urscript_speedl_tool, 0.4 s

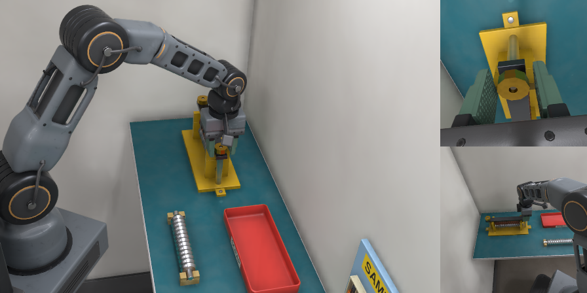R 49 773 1026, 0 100 0, -96 0 -27, 42. Camera 898, 4 60 80, 100 -6 0

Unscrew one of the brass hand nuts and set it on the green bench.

speedl(in_tool([0.000, 0.000, 0.000, 0.00, 0.00, 2.24]), a=5)
rq_move(142)
